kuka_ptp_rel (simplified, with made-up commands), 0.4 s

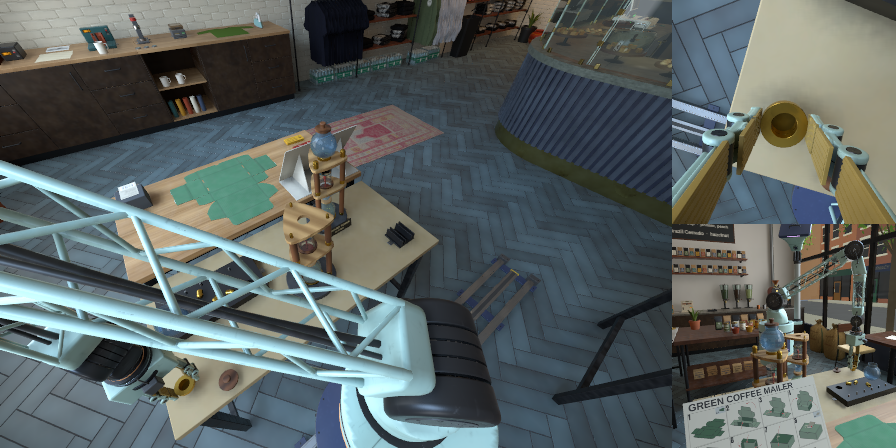R joints -48 56 124 11 2 26, 431 451 782, -2 -1 -100, 19 -98 1, 55. Torso joints 234. Base. Camera 43 163 1661, 53 -40 -75, -60 -80 0

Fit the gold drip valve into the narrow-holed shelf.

PTP_REL {A1 4.20, A2 -5.59, A3 5.07, A4 -3.22, A5 0.55, A6 -0.98}
GRIP(45.0)
